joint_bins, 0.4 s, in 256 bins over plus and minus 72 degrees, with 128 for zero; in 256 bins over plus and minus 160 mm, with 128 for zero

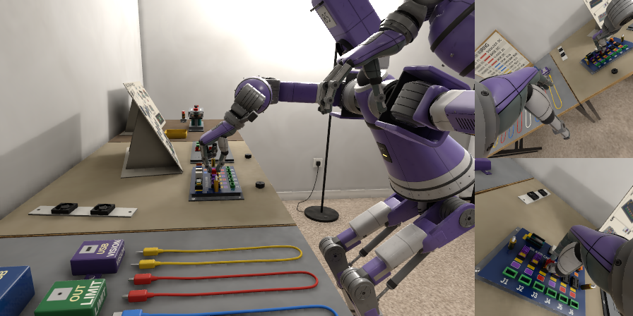R joints 128 8 -93 83 -124 80 -100, 609 80 52, 0 0 -100, 100 -1 0, 2, tips 15 34 124, 16 57 126, 6 45 63, -10 43 56. L joints 148 97 -61 127 100 -100 31, 348 367 259, 0 0 -100, -100 0 0, 96, tips 15 12 123, 21 -106 124, 4 -106 125, -13 -107 122. Torso joints 280. Base. Camera 633 942 317, -10 -96 -26, -99 10 1

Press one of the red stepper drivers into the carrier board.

128 128 128 128 128 128 128 0 128 129 127 128 128 128 128 128 128 128 128 128 128 128 128 128 128 128 128 255 128 128 128 128 128 128 128 128 128 128 128 128 128 128 128 128
